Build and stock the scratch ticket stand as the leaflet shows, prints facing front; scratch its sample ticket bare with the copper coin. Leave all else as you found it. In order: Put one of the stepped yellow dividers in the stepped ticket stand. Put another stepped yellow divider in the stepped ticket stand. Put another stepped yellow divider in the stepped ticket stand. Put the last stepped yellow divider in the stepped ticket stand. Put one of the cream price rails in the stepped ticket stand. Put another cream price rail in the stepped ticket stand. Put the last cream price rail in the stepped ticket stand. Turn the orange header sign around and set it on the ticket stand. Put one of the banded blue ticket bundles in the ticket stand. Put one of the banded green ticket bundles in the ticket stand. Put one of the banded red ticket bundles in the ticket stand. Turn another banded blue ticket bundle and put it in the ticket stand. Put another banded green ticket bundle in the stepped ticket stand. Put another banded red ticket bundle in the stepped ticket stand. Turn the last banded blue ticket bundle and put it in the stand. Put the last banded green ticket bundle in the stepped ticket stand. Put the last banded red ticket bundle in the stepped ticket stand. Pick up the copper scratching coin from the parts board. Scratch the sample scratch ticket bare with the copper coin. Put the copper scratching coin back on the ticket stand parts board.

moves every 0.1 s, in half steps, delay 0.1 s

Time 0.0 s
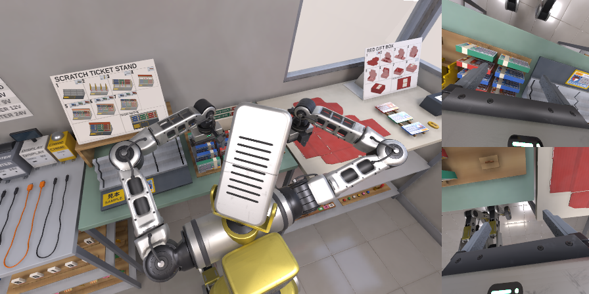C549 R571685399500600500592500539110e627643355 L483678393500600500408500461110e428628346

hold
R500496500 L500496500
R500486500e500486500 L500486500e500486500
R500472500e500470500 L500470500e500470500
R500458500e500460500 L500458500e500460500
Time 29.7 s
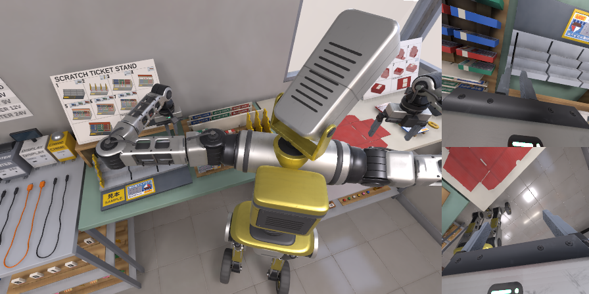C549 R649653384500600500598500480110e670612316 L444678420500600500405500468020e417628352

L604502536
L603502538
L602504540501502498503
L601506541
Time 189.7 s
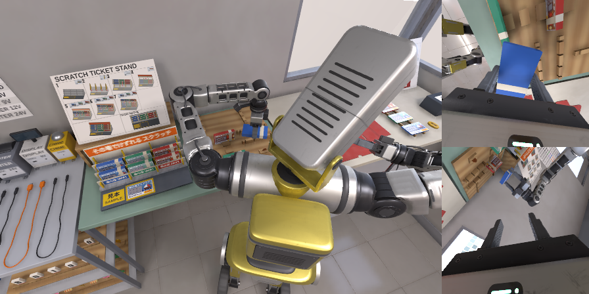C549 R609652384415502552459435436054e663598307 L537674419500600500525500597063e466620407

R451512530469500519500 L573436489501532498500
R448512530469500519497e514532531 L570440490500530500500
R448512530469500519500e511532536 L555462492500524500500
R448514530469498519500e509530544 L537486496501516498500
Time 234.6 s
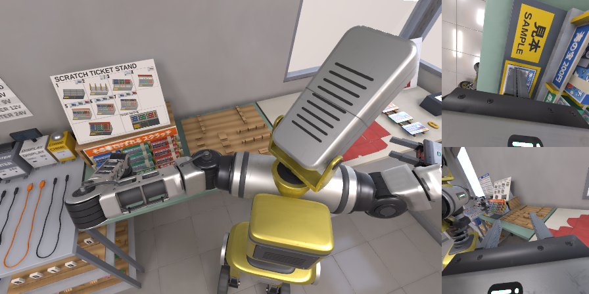C549 R638645367413500549549500587060e656586311 L395713365485599496467498594001e419623306

L498506512
L495506518
L494506519
L493506521
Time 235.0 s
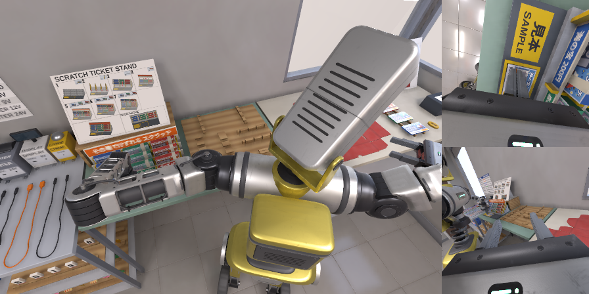C549 R638645366413500549549500587060e656586311 L395713366485599494466500594001e418623308

L493506521
L494506519
L494506519
L493506521
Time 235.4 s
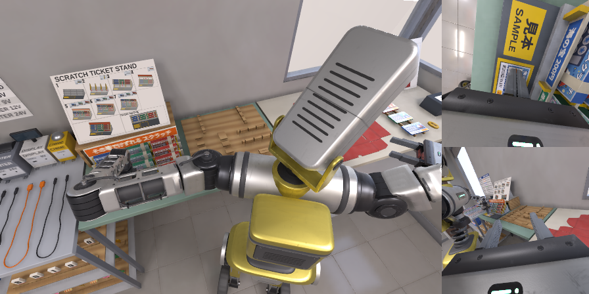C549 R638645366413500549549500587060e656586311 L394713369485599494466501594001e417624311

L493506521
L495506518
L500506504
L505506496
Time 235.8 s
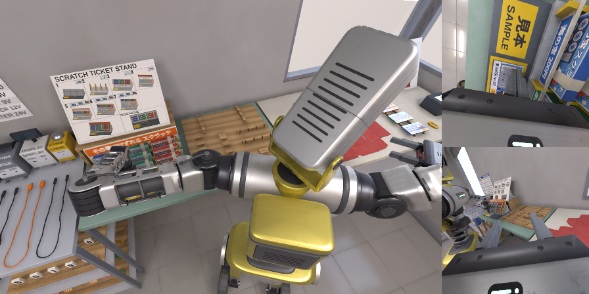C549 R638645366413500549549500587060e656586311 L393713373485599494466501594001e416625314

L507506488
L508506482
L508506477e506500481
L508506477e506500481
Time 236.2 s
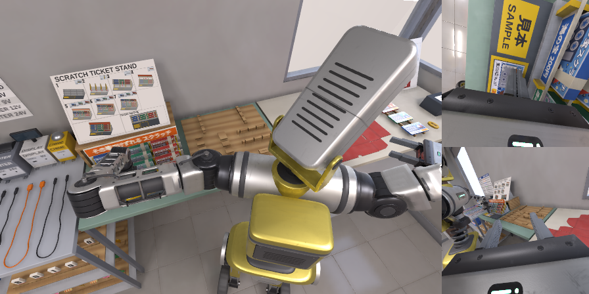C549 R638645367413500549549500587060e656586311 L394713372485599496467499594001e416624312

L507506476e505498487
L507506476e505498487
L507506476
L507506476
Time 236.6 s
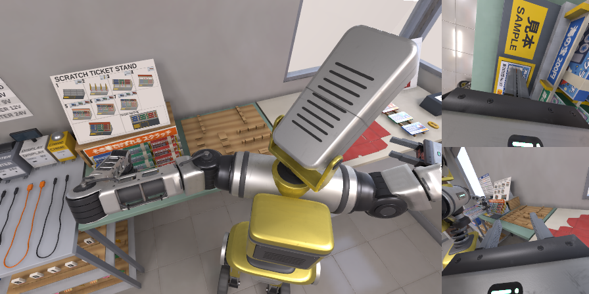C549 R638645367413500549549500587060e656586311 L395713368485599496467499594001e418624309

L507506476
L507506479
L505506491
L501506503
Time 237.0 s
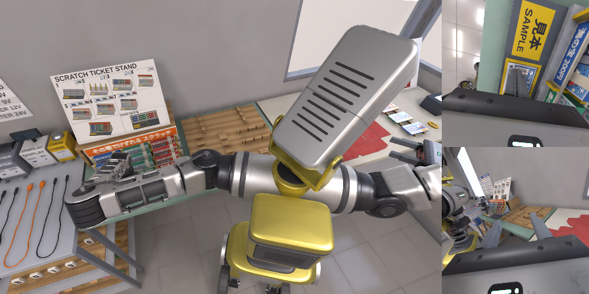C549 R638645367413500549549500587060e656586311 L397713365485599496467498594001e419623306

L499504511
L496504516
L494506519
L494506519
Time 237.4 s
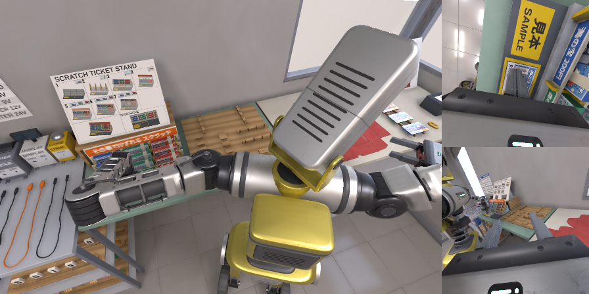C549 R638645366413500549549500587060e656586311 L396713366485599495466500594001e418623308

L494506519
L492506518
L491506520
L491506520
